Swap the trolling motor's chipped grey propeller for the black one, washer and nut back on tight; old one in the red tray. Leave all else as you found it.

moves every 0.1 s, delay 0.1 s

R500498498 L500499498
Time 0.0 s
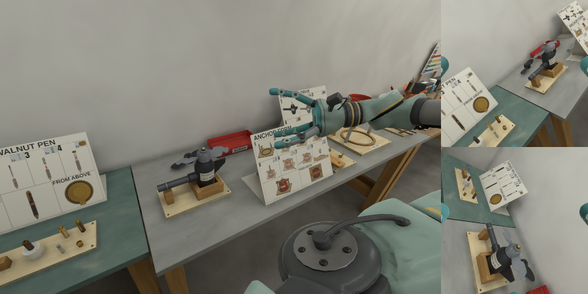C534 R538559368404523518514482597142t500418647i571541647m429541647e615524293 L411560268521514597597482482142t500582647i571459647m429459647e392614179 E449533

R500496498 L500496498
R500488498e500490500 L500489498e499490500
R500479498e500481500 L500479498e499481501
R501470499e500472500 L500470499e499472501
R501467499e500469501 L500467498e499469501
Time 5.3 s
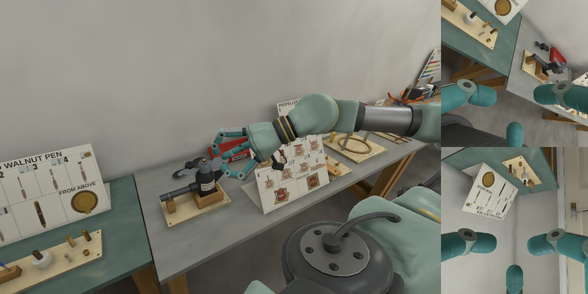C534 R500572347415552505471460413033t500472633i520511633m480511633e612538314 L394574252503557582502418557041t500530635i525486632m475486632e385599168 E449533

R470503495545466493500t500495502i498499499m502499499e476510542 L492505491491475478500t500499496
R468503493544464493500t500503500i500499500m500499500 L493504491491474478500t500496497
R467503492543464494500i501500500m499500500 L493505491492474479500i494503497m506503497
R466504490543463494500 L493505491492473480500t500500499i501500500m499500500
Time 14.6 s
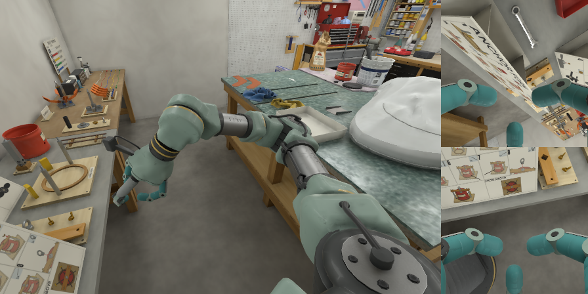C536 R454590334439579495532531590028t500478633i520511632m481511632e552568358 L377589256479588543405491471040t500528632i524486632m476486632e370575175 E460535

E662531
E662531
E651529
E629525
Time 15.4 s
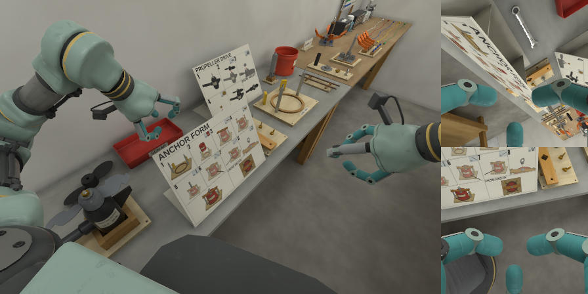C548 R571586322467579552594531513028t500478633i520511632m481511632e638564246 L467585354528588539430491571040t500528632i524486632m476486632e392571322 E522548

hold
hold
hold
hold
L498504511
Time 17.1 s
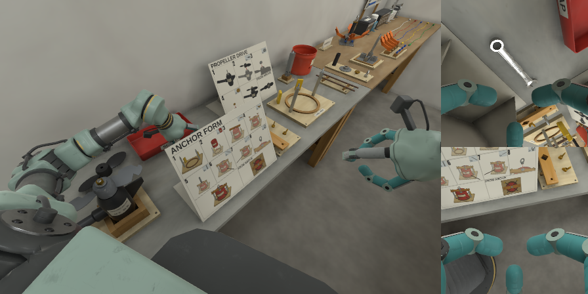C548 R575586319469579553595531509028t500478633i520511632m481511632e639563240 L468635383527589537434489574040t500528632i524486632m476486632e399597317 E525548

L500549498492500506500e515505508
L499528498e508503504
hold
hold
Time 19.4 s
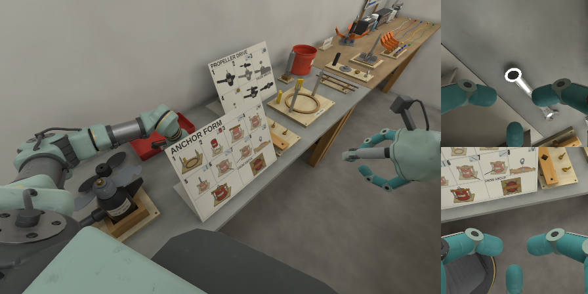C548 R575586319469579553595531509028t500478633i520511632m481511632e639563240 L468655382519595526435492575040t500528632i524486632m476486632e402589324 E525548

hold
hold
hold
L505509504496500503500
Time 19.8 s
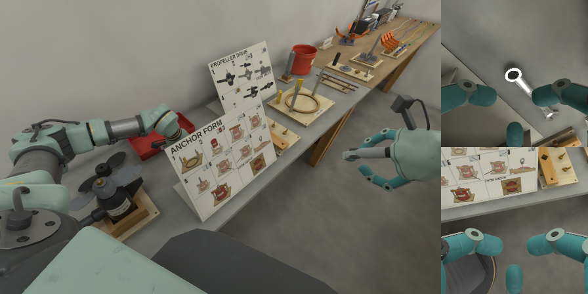C548 R575585319469579553595531509028t500478633i520511632m481511632e639563240 L468655382519595526435493575040t500528632i524486632m476486632e401585326 E525548

L509520509491500507500
L514532514484500512500
L514537515479500516500
L512537511481500514500
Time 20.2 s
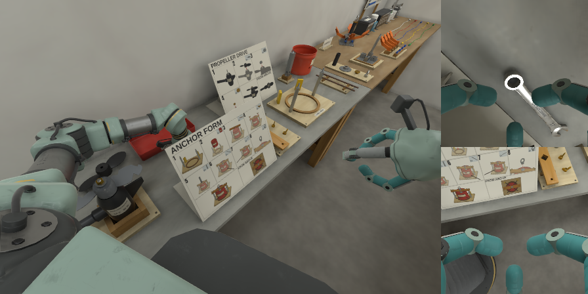C548 R575585319469579553595531509028t500478633i520511632m481511632e639563240 L470660385513598518435495576040t500528632i524486632m476486632e409587331 E525548

L508534506487500510500
L503523502
hold
hold
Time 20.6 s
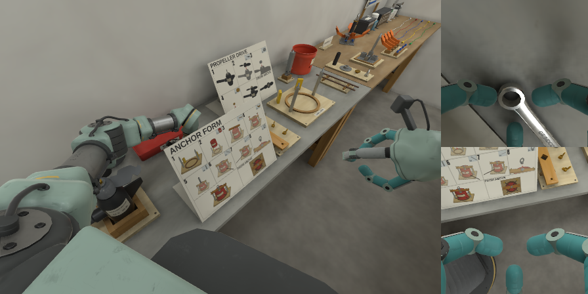C548 R574586318469579553595531509028t500478633i520511632m481511632e638563239 L472673387500600500435500576040t500528632i524486632m476486632e427591336 E525548

L499499499
L500499499
L501499499500500500500
L501500499
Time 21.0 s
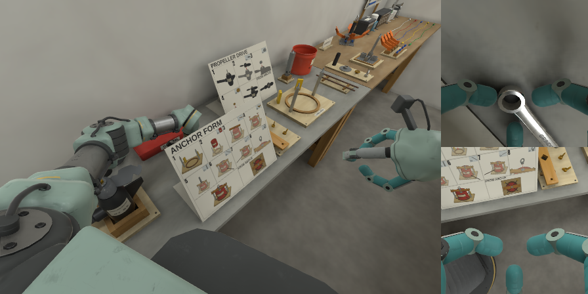C548 R575585319469579553595531509028t500478633i520511632m481511632e639563240 L473674388500600500435500576040t500528632i524486632m476486632e428592337 E525548

L500502499
L499504499
L499505499
L500505499
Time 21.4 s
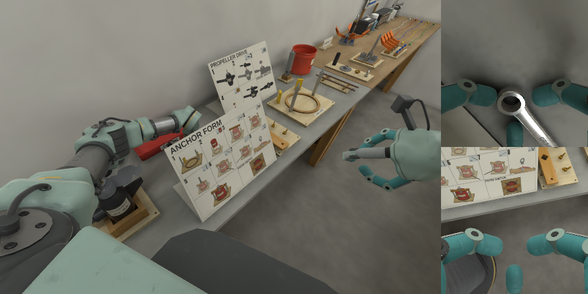C548 R575585319469579553595531509028t500478633i520511632m481511632e638563240 L473675387500600500435500576040t500528632i524486632m476486632e429592337 E525548

L500504499
L500498499
Lt500501501
Lm500499501
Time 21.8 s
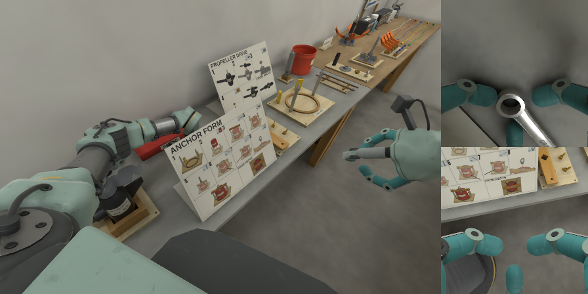C548 R575585319469579553595531509028t500478633i520511632m481511632e638563240 L473675388500600500435500576039t500528632i525486632m476486632e429593337 E525548

hold
hold
hold
L500499498t500496500i497501500m503502500
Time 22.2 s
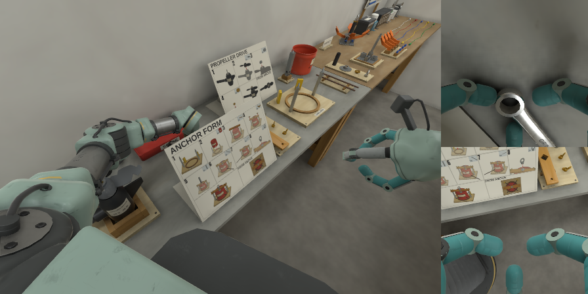C548 R575586319469579553595531509028t500478633i520511632m481511632e638563240 L473675388500600500435500576040t500528633i525486632m476486632e429593337 E525548

Lt500495500i496502500m504503500
Lt500495500i496502500m504503500
Lt500497500i496502500m504503500
Lt500497500i496502500m504502500
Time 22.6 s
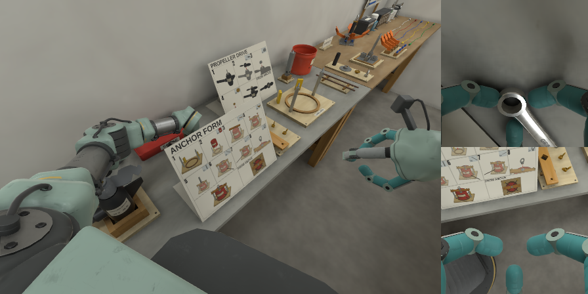C548 R575585319469579553595531509028t500478633i520511632m481511632e638563240 L473675388500600500435500576032t500523633i522488632m479488632e429593337 E525548

Li496502500m504502500
Lt500502500i501500500m502501500
Lt500497497i493504496m506504496
Lt500490493i486508490m513508490
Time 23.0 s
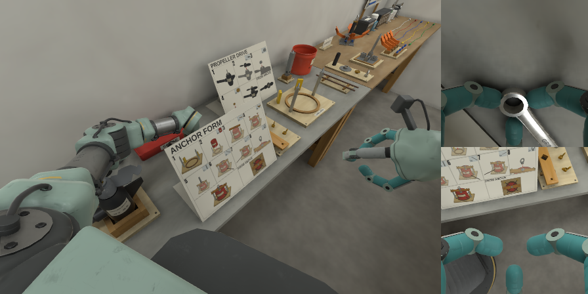C548 R575585319469579553595531509028t500478633i520511632m481511632e638563240 L473675388500600500435500576028t500522633i520489633m482489633e429593337 E525548

Lt500484490i479512484m518511485
L500497499i483510487m514510489
L499488498t500484491i483512487m512511491
L499476498
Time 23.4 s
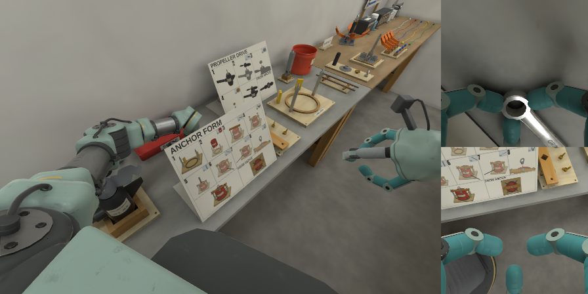C548 R575585319469579553595531509028t500478633i520511632m481511632e638563240 L473675387500600500435500576021t500522631i516489631m489490629e429593337 E525548

L499462499i484513487m511512491
L499452500t500484490
L499439501m511513489
L498427501
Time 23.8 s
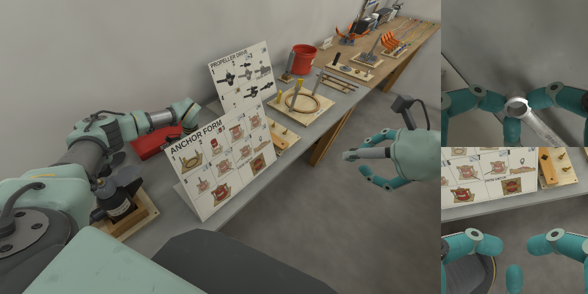C548 R575585319469579553595531509028t500478633i520511632m481511632e638563240 L473664388500600500435500576020t500522632i515490631m489490631e426588338 E525548

L499418501
L498414500t500483488i485513487m511514488
L498413501
L498413501
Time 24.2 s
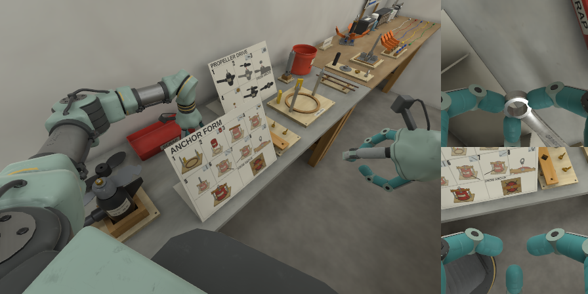C548 R575585319469579553595531509028t500478633i520511632m481511632e638563240 L472638388500600500435500576020t500522632i515490631m488491631e420575340 E525548

L499413501
L499413500500501500500t500483489i486513488m510514489
L501414498500507500500
L505416493500515500500
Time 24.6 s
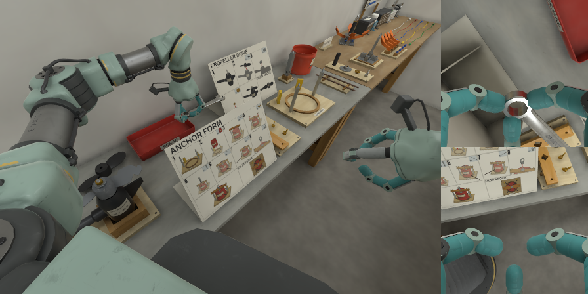C548 R575585319469579553595531509028t500478633i520511632m481511632e638563240 L472610389500600500436500577020t500522633i515490631m488491631e418559342 E525548

L515427485500525500500
L525441475500533500500t500483488i486514488m509515489
L534462466500537500500
L540479460500539500500
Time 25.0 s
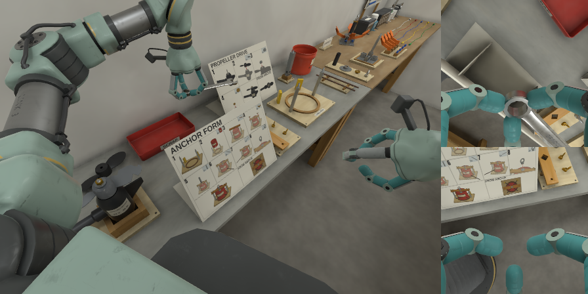C548 R575585319469579553595531509028t500478633i520511632m481511632e639563240 L475589385500600500454500589020t500522633i515490631m488491631e420544343 E525548

L545493455500538500500
L548501452500536499500i487514489m508515490
L544504456500527499500
L535505464500516499500
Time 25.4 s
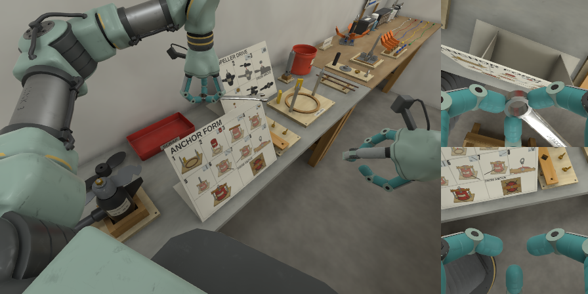C548 R575585319469579553595531509028t500478633i520511632m481511632e638563240 L489585372499600500496500600020t500522633i515491631m488491631e426540345 E525548

L521503477499507499500
L510500488
Li489514489
hold
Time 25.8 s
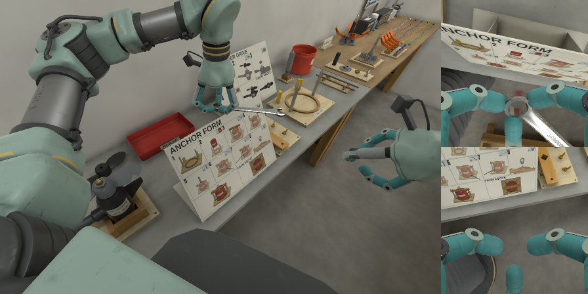C548 R574585319469579553595531509028t500478633i520511632m481511632e638563240 L498586363500600500511500599020t500523633i515491631m488492631e431541346 E525548

hold
Lt500482487m507515490
B499500503
B498498515
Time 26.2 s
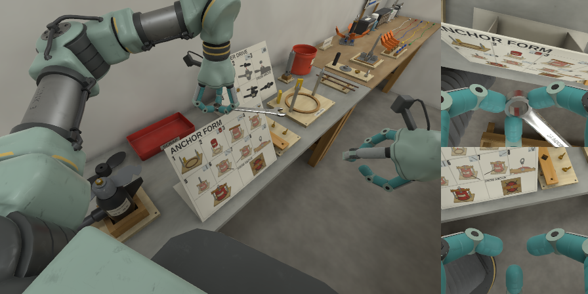C548 R575585319469579553595531509028t500478633i520511632m481511632e638563240 L499586363500600499511501599020t500523633i515491631m488492631e432541346 E525548

B495496534
Li490514490m506515491 B493493552
B491492564
L498498497501500499500 B491491569
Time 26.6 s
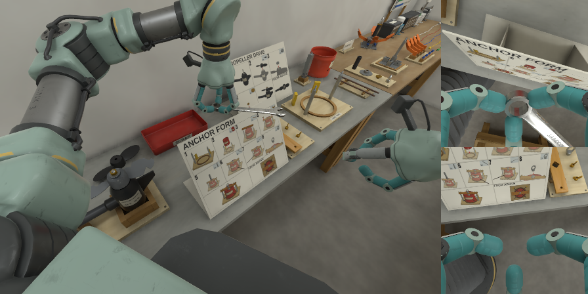C549 R574586318469579553595531509028t500478633i520511632m481511632e638563237 L498586363500600499511501599021t500523633i515491631m488492631e434541348 E525548

B491491568
L500499499 B492492560
B493494547
B496497529
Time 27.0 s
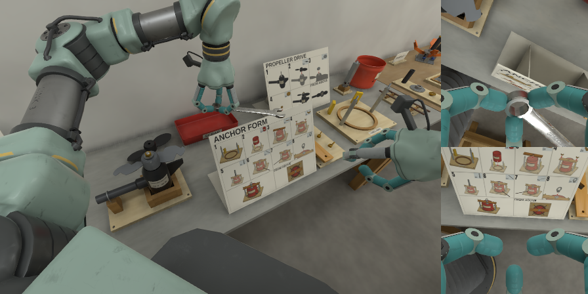C548 R575585319469579553595531509028t500478633i520511632m481511632e639563238 L499586363500600500511500599021t500523633i516492631m487492632e434542348 E525548

B498499513
B500500510
Lt500482486i490513491 B500501519
B500501532
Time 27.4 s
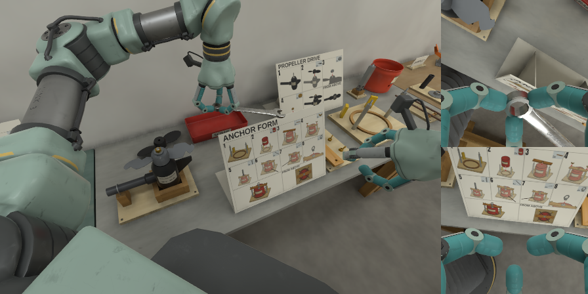C548 R575586319469579553595531509028t500478633i520511632m481511632e638563240 L499586363500600500511500599021t500523633i516492631m487492632e431542347 E525548

B500502544
B499502554
B499502563
B499502571
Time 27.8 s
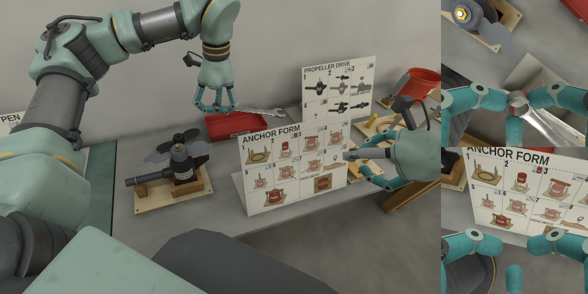C548 R574586319469579553595531509028t500478633i520511632m481511632e638563237 L498586363500600500511500599021t500523632i516493631m487492632e434541348 E525548

B500503578
B499503583
B499503586
B499503587
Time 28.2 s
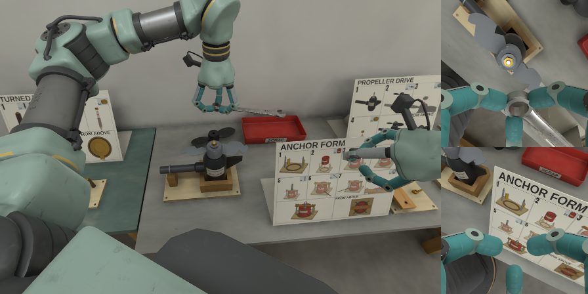C548 R575586319469579553595531509028t500478633i520511632m481511632e638563235 L498586363500600500511500599021t500523632i516493631m487492632e435541348 E525548

B499503587
B499503584
B499503580
B500502574
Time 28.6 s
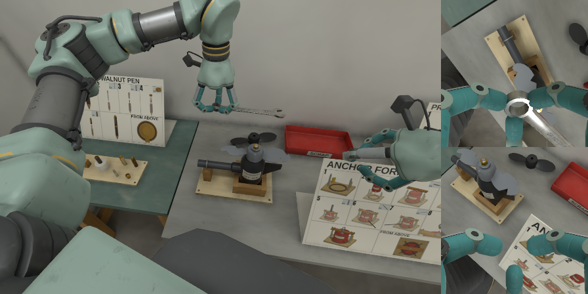C548 R575585318469579553595531509028t500478633i520511632m481511632e639563236 L499586363500600500511500599021t500523632i516493631m487492632e435541348 E525548

B499502568
B500502559
B500502549
B500501538
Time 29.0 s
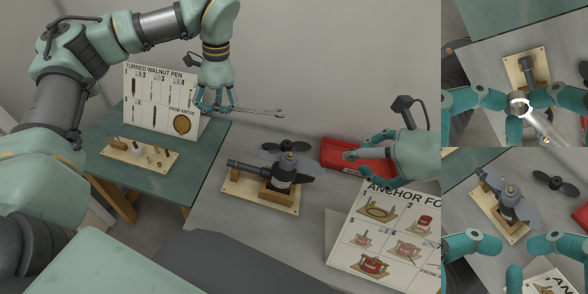C548 R575585319469579553595531509028t500478633i520511632m481511632e638563240 L499586363500600500511500599021t500523632i516493631m487492632e431542346 E525548

B499501526
B500501514
hold
hold
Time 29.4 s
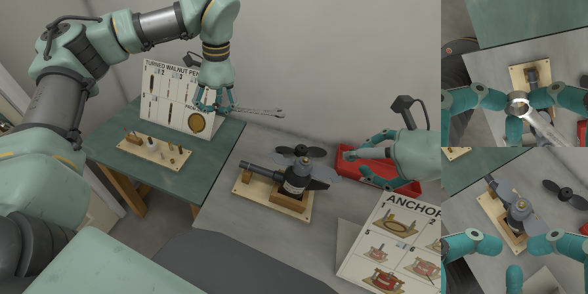C548 R575585319469579553595531509028t500478633i520511632m481511632e639563239 L499586363500600500511500599021t500523632i516493631m487492632e432542346 E525548

hold
hold
hold
hold
R495507505 L502507494500501499500t500481486i490512492m506515490
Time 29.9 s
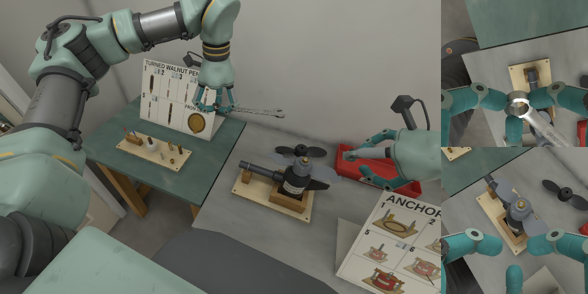C548 R575585319469579553595531509028t500478633i520511632m481511632e638563240 L499586363500600500511500599021t500523632i516493631m487492632e431542346 E525548

R491517513 L506518489499502498500
R485530524 L512534482498506494500
R482538531 L517546477497510490500
R482537530 L519552473497513487500
